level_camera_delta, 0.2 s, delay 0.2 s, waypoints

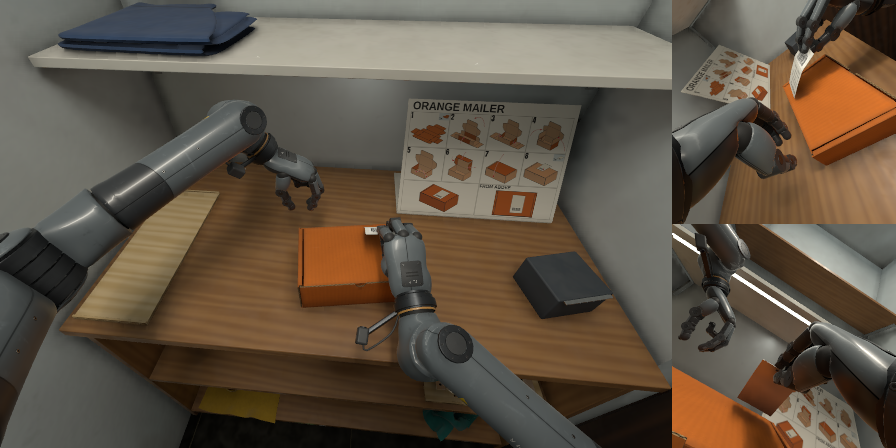R 93 428 390, -9 37 92, -3 -93 37, 0, tips 17 38 124, 24 53 125, 6 52 125, -13 40 67. L -78 454 505, 1 100 0, -99 1 -15, 24, tips 16 -26 124, 25 -67 125, 6 -67 125, -13 -40 67. Base. Head 0 46. Camera 596, 0 72 70, 100 0 0

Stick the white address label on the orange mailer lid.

R467501501500502500501t501509498i500495499m500496499r500500496 L496500501500498500501t500500500i500500500m500499500r500500500 B500500499 E498501
